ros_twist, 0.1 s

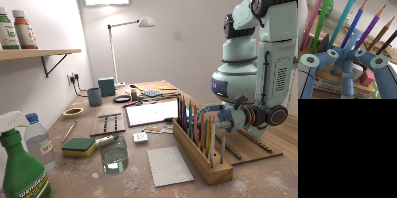R 364 332 81, 100 -7 -3, -7 -100 -4, 5, tips 0 -16 149, 7 3 146, -6 4 146. Base. Camera 592 783 328, -16 -94 -30, -98 19 -7

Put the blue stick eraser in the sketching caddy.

twist: {linear: {x: 0.005, y: 0.004, z: -0.027}, angular: {x: 0.00, y: 0.00, z: 0.00}}
gripper: {position: 0.000}
thumb: {thumb_x: 0.000, thumb_y: 0.000, thumb_z: 0.000}
index: {index_x: 0.000, index_y: 0.000, index_z: 0.000}
middle: {middle_x: 0.000, middle_y: 0.000, middle_z: 0.000}
cmd_vel: {linear: {x: 0.000, y: 0.000}, angular: {z: 0.00}}
